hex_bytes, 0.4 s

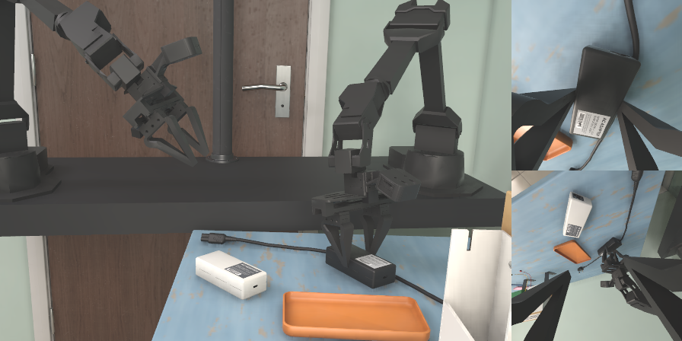R -83 167 784, 70 71 -11, 17 -1 99, 66. L 169 329 787, 9 99 -15, 84 0 54, 48. Camera 356, 1 24 97, 100 -2 0

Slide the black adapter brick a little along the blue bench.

8008008008008008000007F47A480488B7F4B826E8
